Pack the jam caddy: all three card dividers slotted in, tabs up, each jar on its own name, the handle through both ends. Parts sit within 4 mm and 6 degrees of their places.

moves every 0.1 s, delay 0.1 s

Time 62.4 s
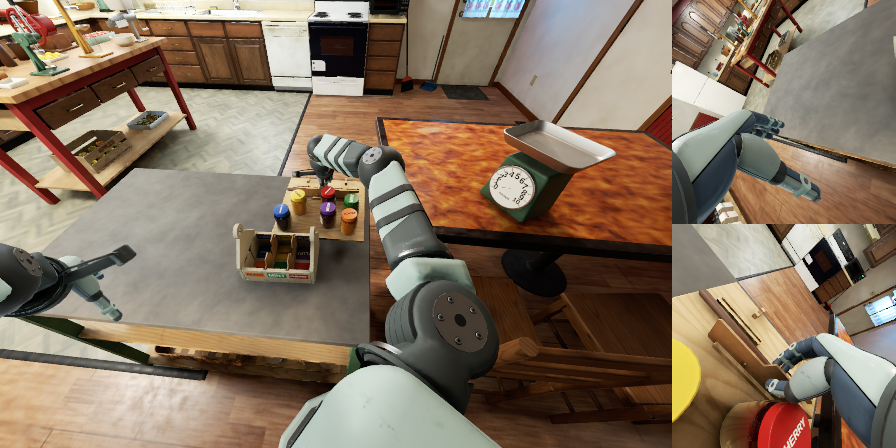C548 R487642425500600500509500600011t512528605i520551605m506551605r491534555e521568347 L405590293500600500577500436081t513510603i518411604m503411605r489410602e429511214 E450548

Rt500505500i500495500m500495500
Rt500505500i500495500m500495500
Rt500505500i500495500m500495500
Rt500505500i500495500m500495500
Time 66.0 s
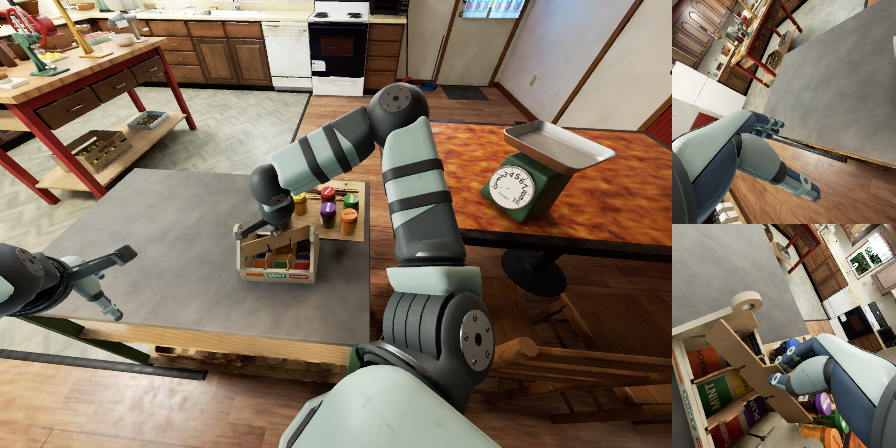C548 R457623355500600499461500592000t512533604i520545606m506545606r491536547e522539339 L405590294500600500577500436081t513510603i518411604m503411605r489410602e429511215 E450548

R500500498505503502500t500507498
R500501497509507504500
R499501496508511503500e471491488
R499501497506513502500e466487483
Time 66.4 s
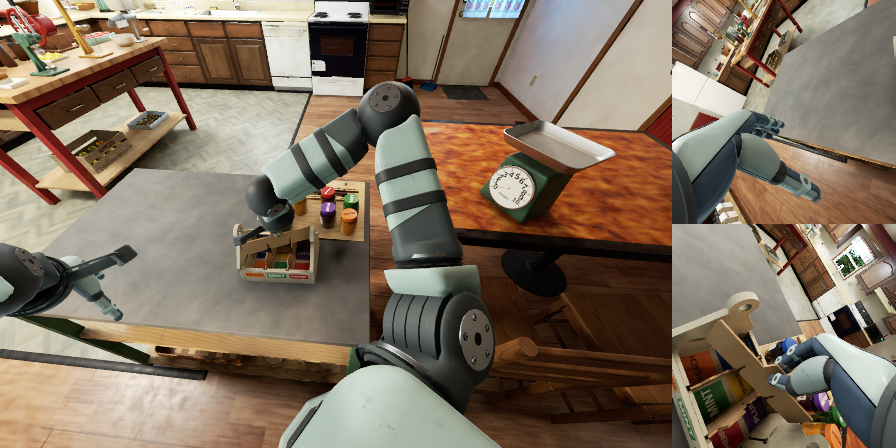C548 R457624354496600508470491595000t512533605i519545606m506544605r491536547e515537336 L405590293500600500577500436081t513510603i518411604m503411605r489410602e429511214 E450548

R500500498503515501500e467488481
R501501499501516500500e470490482
R501503499500515500500e472494483
R500505499500513500500e476497485
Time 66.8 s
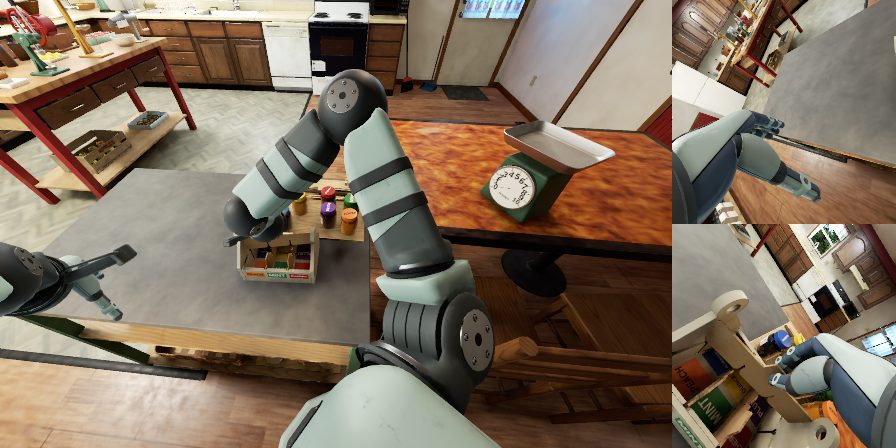C548 R457625354498599511492489599000t512533605i519545606m506545605r491536547e502532328 L405590294500600500577500436081t513510603i518411604m503411605r489410602e429511215 E450548

R500507499500509500500e480501489
R500508499500506500500e485503493
R501505499e491503497
hold
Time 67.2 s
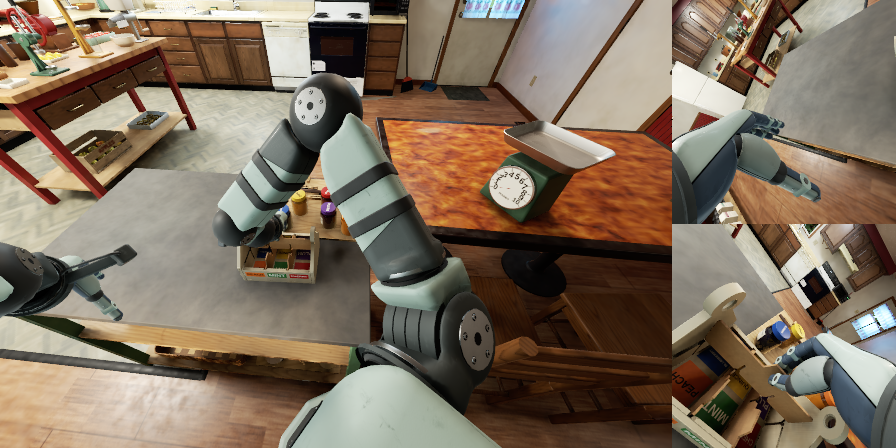C548 R457628354499599511502489599000t512533605i519545606m506544605r491536547e496532325 L405590294500600500577500436081t513510603i518411604m503411605r489410602e429511215 E450548

hold
hold
R500502499
R500504499499500500500
R500505499
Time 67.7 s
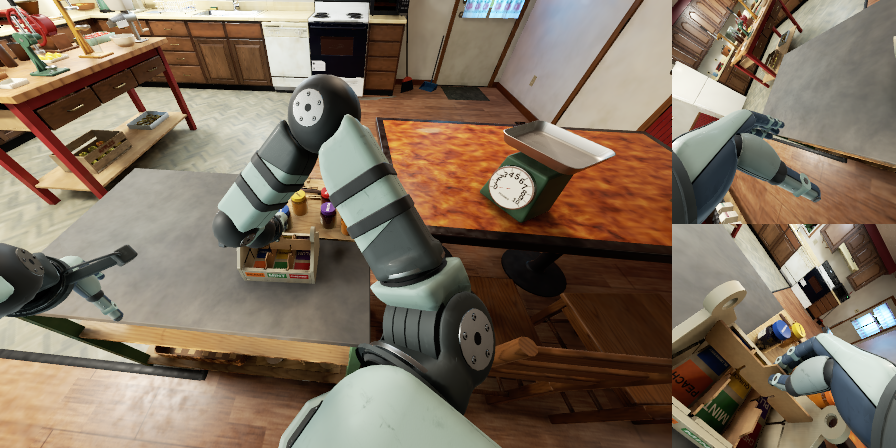C548 R457629354499599511502489599000t512533605i519545606m506544605r491536547e495533325 L405590294500600500577500436081t513510603i518411604m503411605r489410602e429511215 E450548

R501506499
R501508498500500501500
R501510498
R500513499
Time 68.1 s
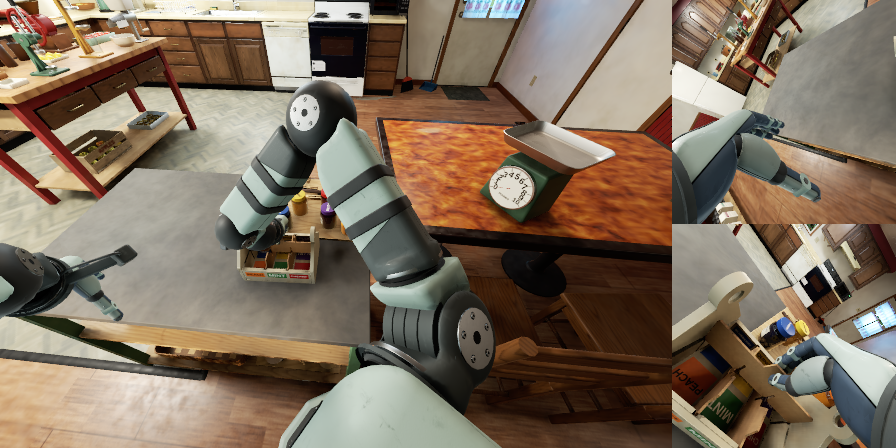C548 R457632354498599510503490599000t512533605i519545606m506544605r491536547e494535326 L405590294500600500577500436081t513510603i518411604m503411605r489410602e429511215 E450548

R500516499
R500518499
R500517499
R500513499
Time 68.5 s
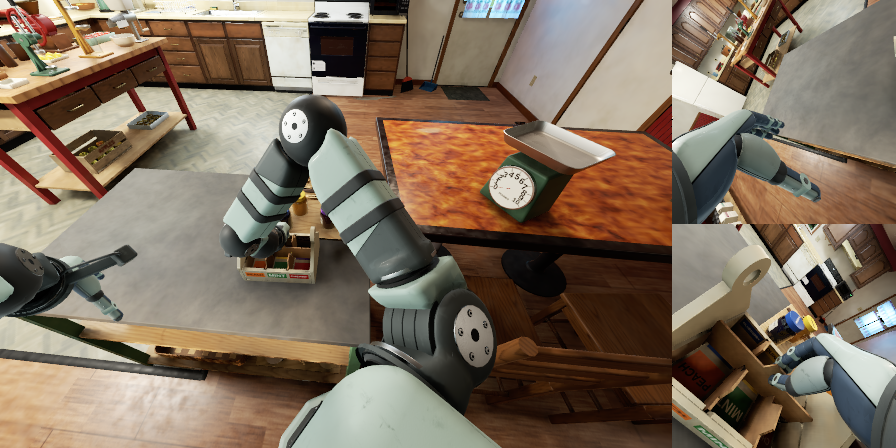C548 R457640354498600510503490599000t512533605i519545606m506544605r491536547e490541327 L405590294500600500577500436081t513510603i518411604m503411605r489410602e429511215 E450548

R501508499
R501504499
hold
hold
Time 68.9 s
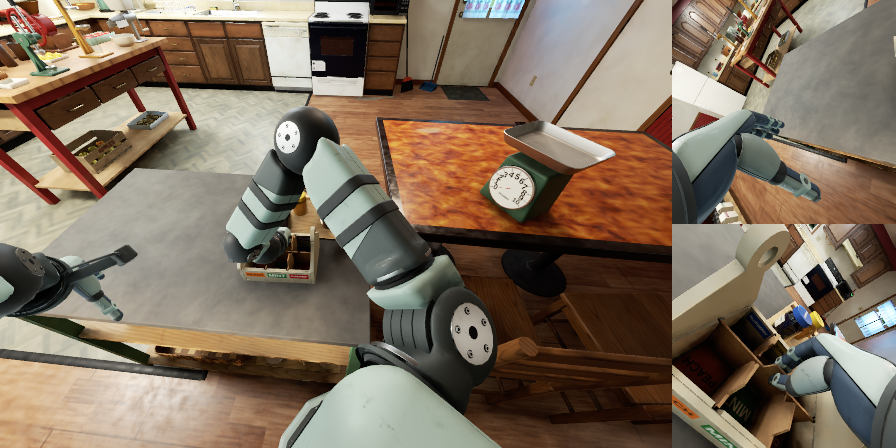C548 R457643354498599510503490599000t512533605i519545606m506544605r491536547e489543328 L405590294500600500577500436081t513510603i518411604m503411605r489410602e429511215 E450548

Rt500506498i500497499m499496498
Rt500502499i500499499m500499499
Rt500499500i500501500m500501500
hold
Rt500499500i500501500m500501500
Rt500499500i500501500m500501500
Rt500497500i500503500m500503500
Rt500494500i500507500m500507500r500499502
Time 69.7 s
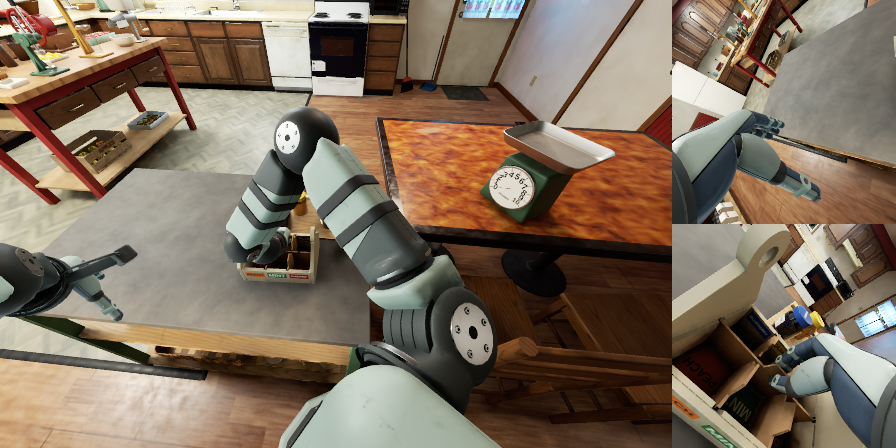C548 R457643354498599510503490599003t512531605i520547606m506546606r491536547e489543328 L405590294500600500577500436081t513510603i518411604m503411605r489410602e429511215 E450548

Ri500506500r500499504
Rt501497500r500499504
Rr500499505
Rr500499504
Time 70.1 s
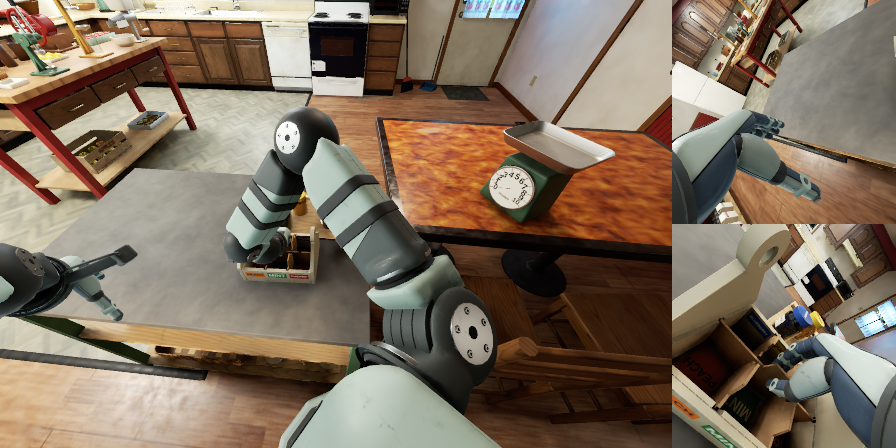C548 R457643354498599510503490599014t512526605i520553606m506553605r492535551e489543327 L405590294500600500577500436081t513510603i518411604m503411605r489410602e429511215 E450548

R500498499
R500490499r500500502
R501482500t500499500i500501500m499501500
R505476506499499499500t500495500i500504500m499504500r500500501
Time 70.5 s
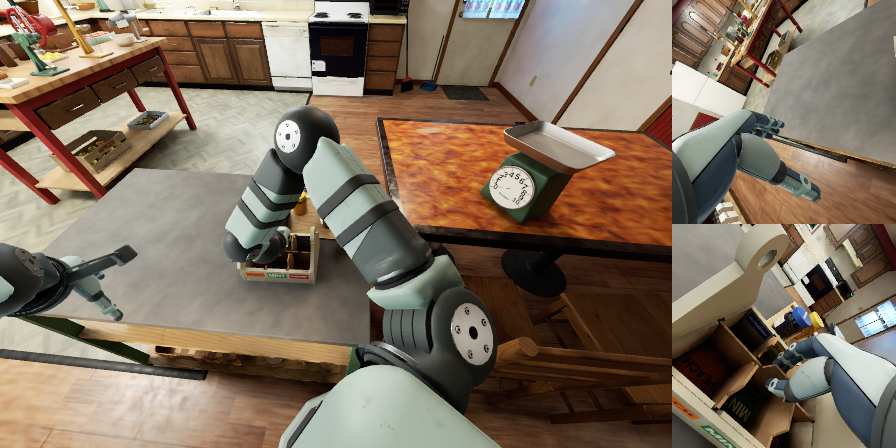C548 R457641354498599510503490599014t513526605i520553606m506553606r492534555e491540327 L405590293501600500577500436081t513510603i518411604m503411605r489410602e429511215 E450548

R511474515499498498500t500492500i500508500m500508500
R518480528499497497500t500489500i500510500m500510500
R523488538498495496500t500489500i500511500m500511500
R526492542498495496500t500488500i500512500m500511500e540501518
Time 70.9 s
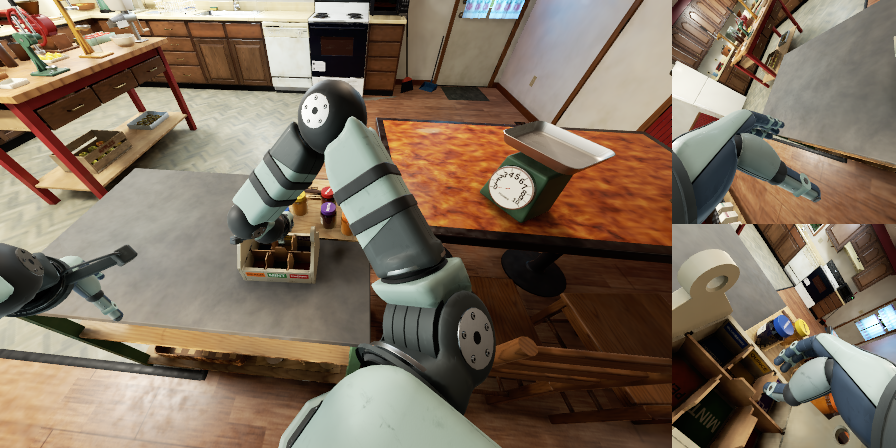C548 R462632363502600508498492600031t513517605i520561606m505562606r492534555e504534331 L405590294500600500577500436081t513510603i518411604m503411605r489410602e429511215 E450548

R526492542498495496500t500488500i500512500m500512500
R526492542498495496500t500490500i500509500m500509500
R526492541499495496500
R525492541499495496500
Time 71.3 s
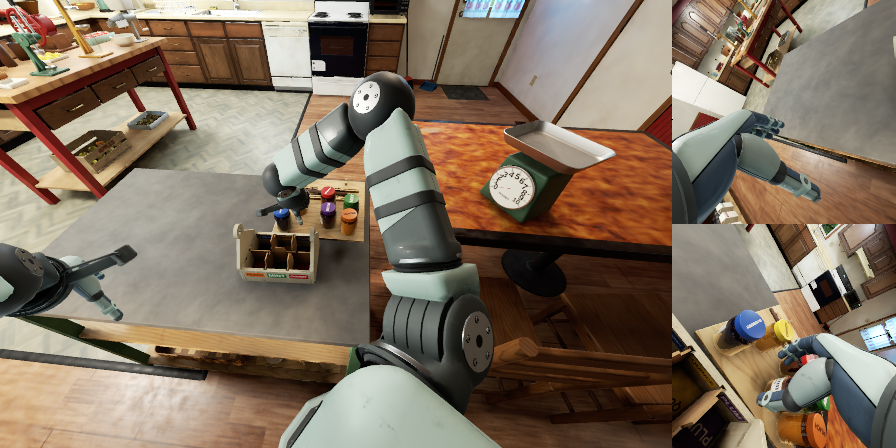C548 R474628382507600506491495599057t512504605i520574606m505574606r492534555e520535336 L405590293500600500577500436081t513510603i518411604m503411605r489410602e429511214 E450548

R525491541498494496500
R525492541498494496500
R525492541499495496500
R523495537499496496500
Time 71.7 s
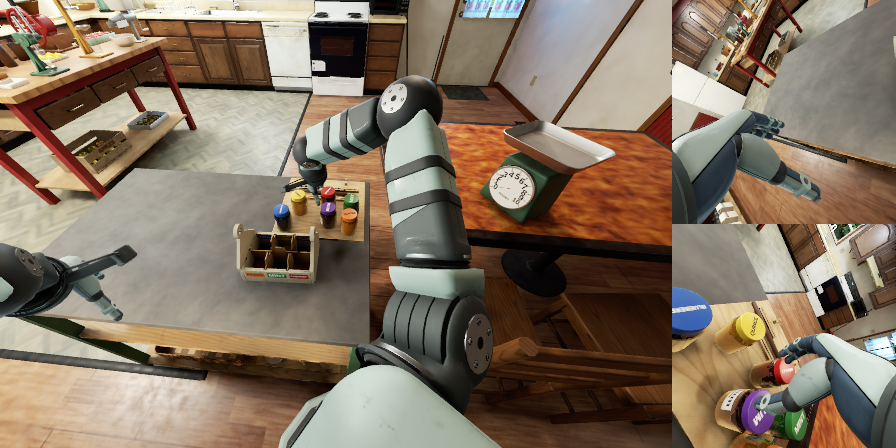C548 R485625401513599504482498598060t512503605i520575606m505575606r492534555e527538338 L405590293500600500577500436081t513510603i518411604m503411605r489410602e429511214 E450548

R519499530499496496500
R511506517
R504511505
R501508499
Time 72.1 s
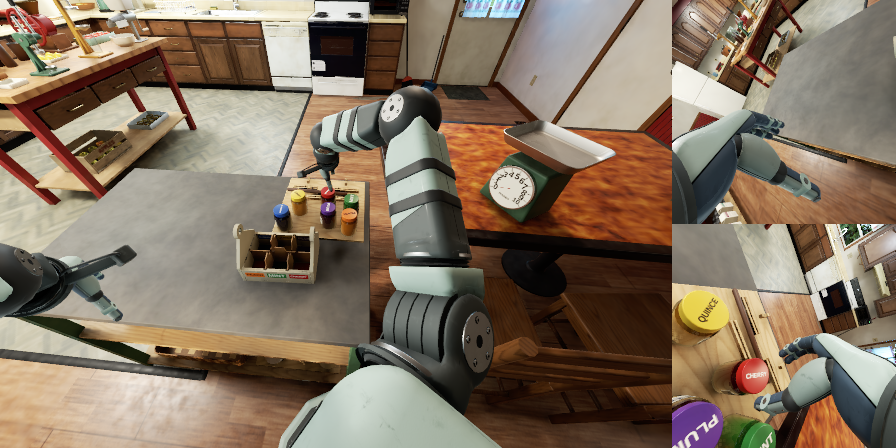C548 R492627412517598503478501598060t512503605i520575606m505575606r492534555e527542340 L405590293500600500577500436081t513510603i518411604m503411605r489410602e429511214 E450548

hold
hold
hold
hold
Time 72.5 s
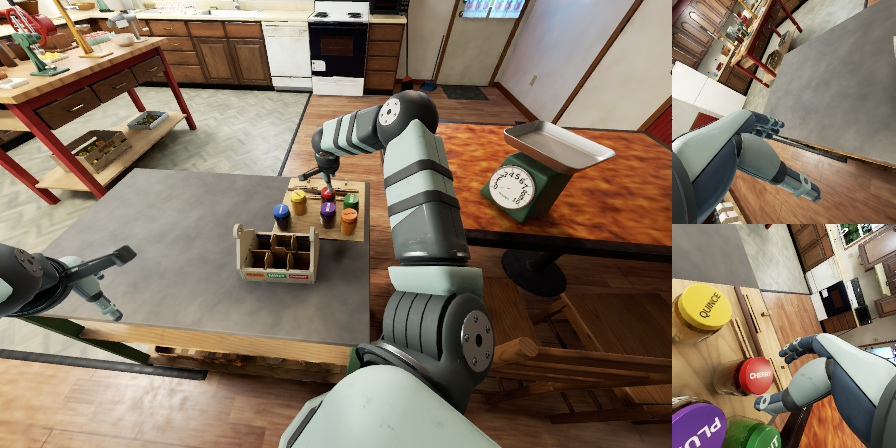C548 R492628413517598503478500598060t512503605i520575606m505575606r492534555e527542341 L405590293500600500577500436081t513510603i518411604m503411605r489410602e429511214 E450548

R499506497
R498514496
R498517496
R499515498
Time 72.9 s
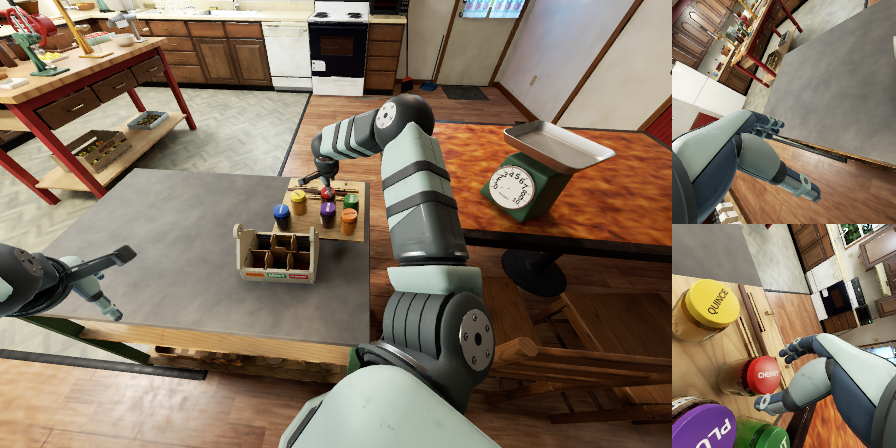C548 R491633412517598503478501598060t512503605i520575606m505575606r492534555e525545342 L405590293500600500577500436081t513510603i518411604m503411605r489410602e429511214 E450548

R500509499
R500502498
hold
hold
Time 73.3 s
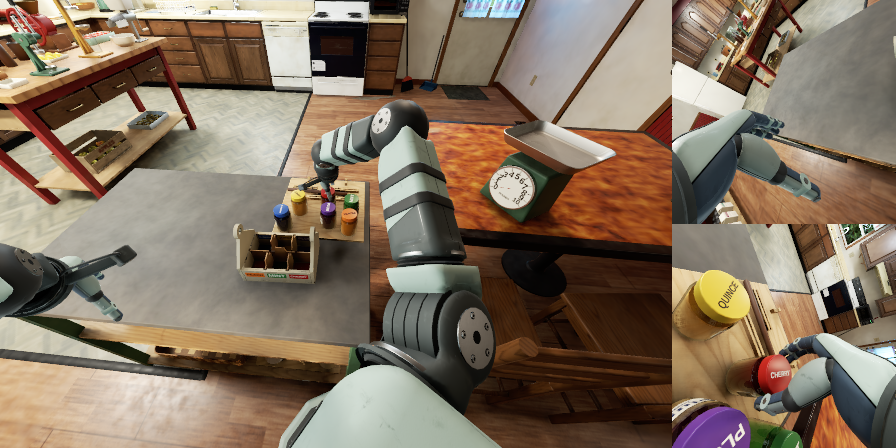C548 R491636412517598503478500598060t512503605i520575606m505575606r492534555e525546342 L405590293500600500577500436081t513510603i518411604m503411605r489410602e429511214 E450548

Rt500501500m500498500
Rt500504500i500497500m500495500
hold
Rt500504500i500497500m500495500
Rt500504500i500497500m500495500
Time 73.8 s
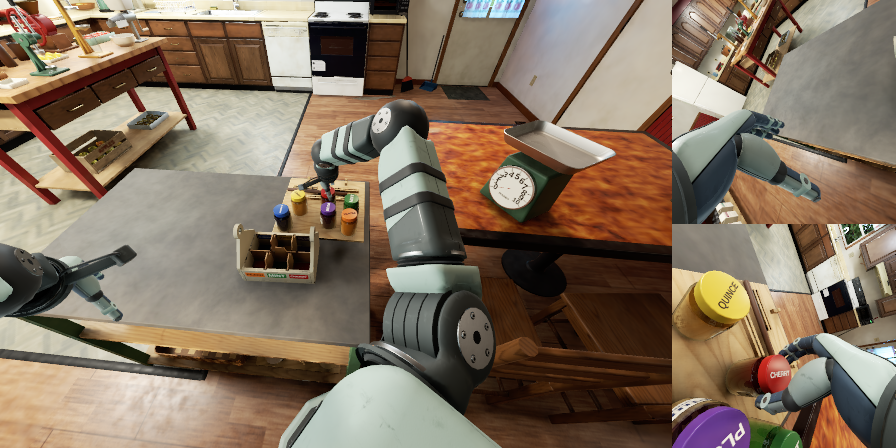C548 R491636412517598503478500598054t513506605i520573606m505571606r492534555e525546342 L405590293500600500577500436081t513510603i518411604m503411605r489410602e429511214 E450548

Ri500497500m500495500
Rt500504500i500496500m500494500
Rt500504500i500496500m500500499
Rt500499500i500496500
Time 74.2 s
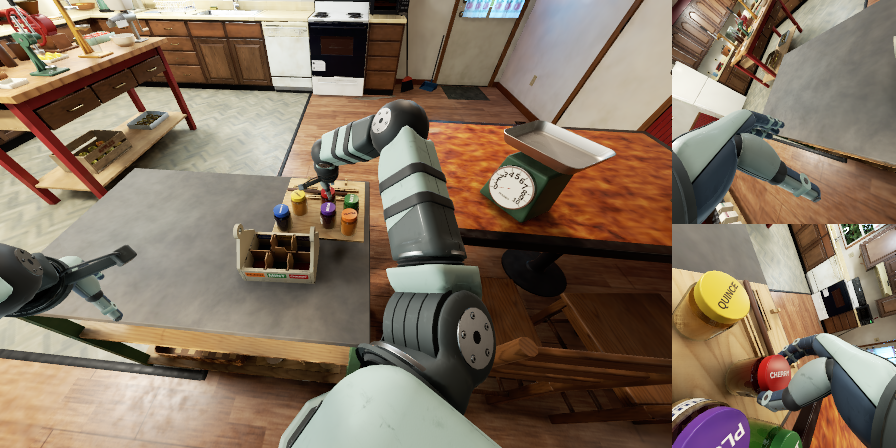C548 R491636412517598503478500598047t513509605i520569606m505567606r492534555e525546342 L405590293500600500577500436081t513510603i518411604m503411605r489410602e429511214 E450548

Ri500495500
Rt500505499i500498499m500495499
Rt501516498i499493499m500491499r500500498
Rt502526495i499489498m500487497
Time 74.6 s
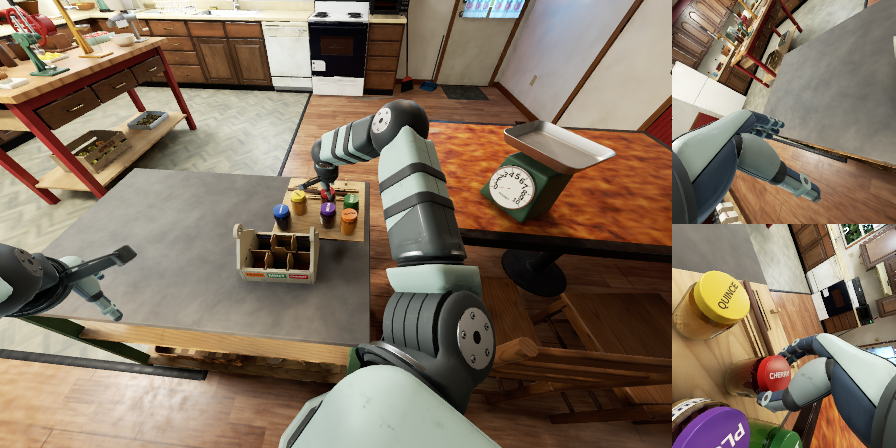C548 R491636412517598503478500598046t512509604i520567605m505567605r492534555e525546342 L405590293500600500577500436081t513510603i518411604m503411605r489410602e429511214 E450548

Rt502526495i499487498m500487497r500500497
R500497499t502527495i499486498m500486497
R500490499r500500498
R500481499t502527494r500500498e506494497
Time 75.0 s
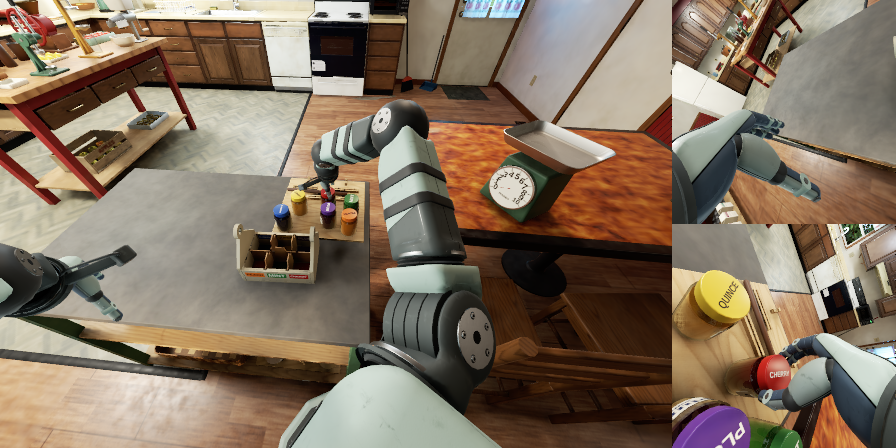C548 R491636412517598503478501598043t513510605i520566605m505565605r492534553e525545342 L405590293500600500577500436081t513510603i518411604m503411605r489410602e429511214 E450548

R500469498r500500498
R498460496
R490458489t501527494m499486496r500500498
R483460481
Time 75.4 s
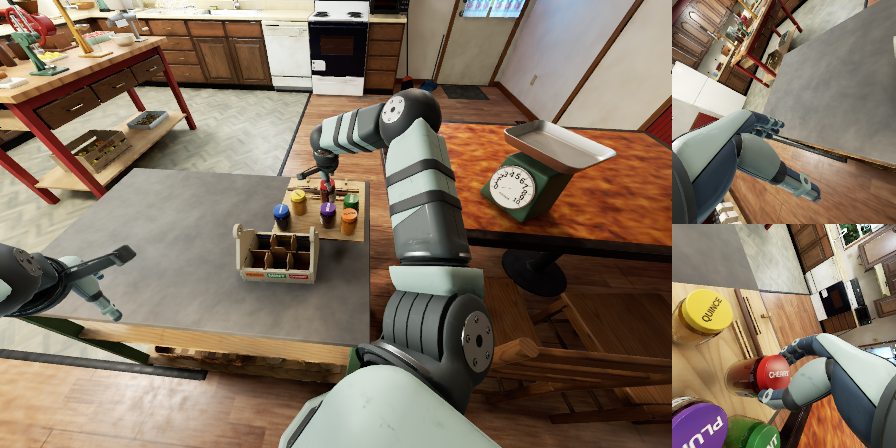C548 R490622411517598504478500598043t513511605i520566605m505566605r492534550e527538338 L405590293500600500577500436081t513510603i518411604m503411605r489410602e429511214 E450548

R477462477
R474464474m500486496r500501498
R474467470
R476470467
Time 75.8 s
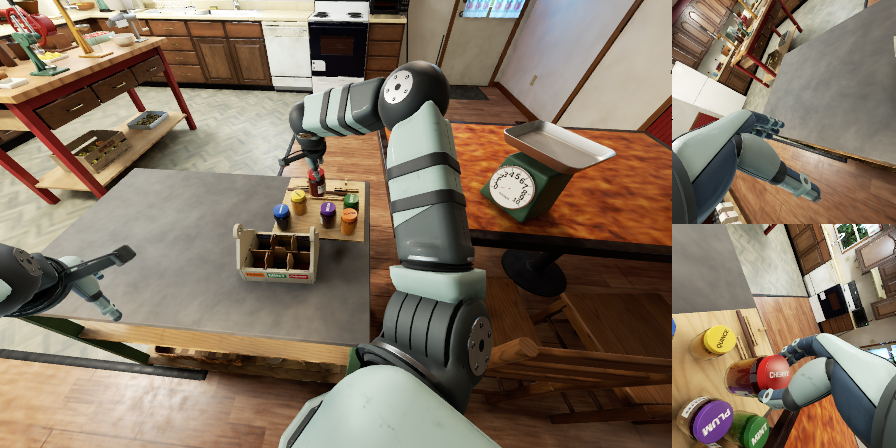C548 R480607401517598504478500598043t513511605i520566605m505565605r492534548e523528331 L405590293500600500577500436081t513510603i518411604m503411605r489410602e429511214 E450548

R479476462
R481484456500500501500r500501499
R484492453
R488498452500500500500
